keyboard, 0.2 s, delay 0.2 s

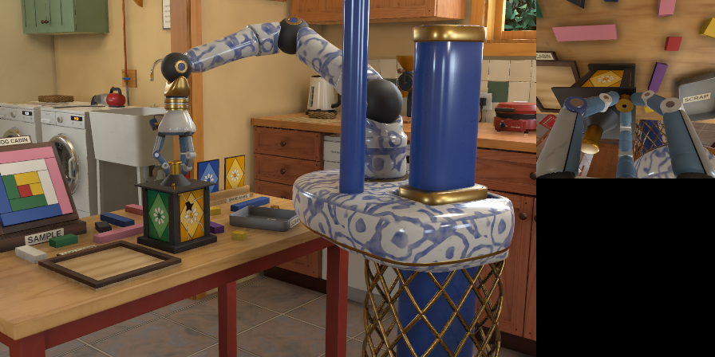R -222 279 1566, 0 99 -11, 95 3 31, 20, tips 0 -19 145, 14 9 144, -16 9 145. Base. Camera 441, 0 19 98, 100 0 0

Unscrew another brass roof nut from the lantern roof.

> r1 w3 x15
